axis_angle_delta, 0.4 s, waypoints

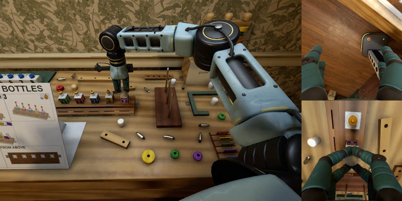R 567 -161 104, -1 0 -100, 89 -45 -1, 0, tips 19 -5 130, 19 6 131, -19 5 131, -19 -6 130. L 329 404 241, 0 0 -100, 0 -100 0, 112, tips 19 66 131, 19 -66 131, -19 -66 131, -19 66 131. Base. Head -30 48. Camera 122 -39 519, 58 -34 -74, -51 -86 0

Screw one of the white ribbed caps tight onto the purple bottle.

right position: 0.0 0.0 -0.1; rotation: -0.01 0.00 -1.00 62.9; thumb: 0.0 1.5 -0.8; index: 0.0 -2.2 -1.3; middle: 0.0 -2.1 -1.3; ring: 0.0 2.1 -1.2
left position: 0.0 0.0 0.0
base: 0.0 0.0 0.0
